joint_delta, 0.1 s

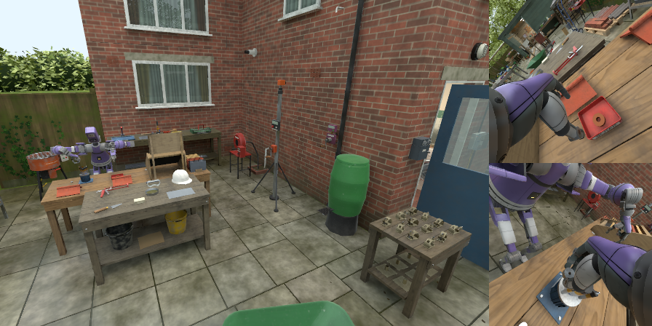R joints 144 61 -99 97 138 -88 -73, 442 -212 1018, 1 1 -100, -37 93 1, 19, tips 14 30 124, 24 63 125, 6 64 125, -10 43 56. L joints 138 66 -87 127 69 -85 60, 494 231 1004, 3 9 -100, -100 -1 -3, 49, tips 15 -3 124, 15 -90 125, 6 -44 74, -10 -40 66. Torso joints 336. Base. Camera 4045 544 2097, -85 40 -34, 42 91 1

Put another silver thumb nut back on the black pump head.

R470346514386525385327485t502512497i499494498m500494498r500499501 L501501501500502500499500t500500500i500500500m500500500r500500500 T499 B500500500
